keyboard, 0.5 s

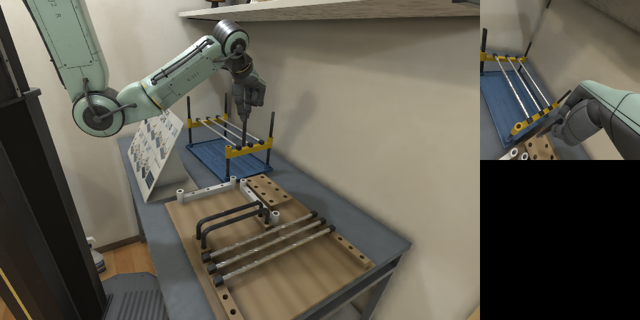R 30 233 766, 3 100 7, 50 -7 86, 1, tips 19 41 148, 22 67 150, 8 55 75, -13 51 67. Base. Camera 524, 2 46 89, 100 -5 0

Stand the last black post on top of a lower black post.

> a46 f2 w30 k1 q16 x1
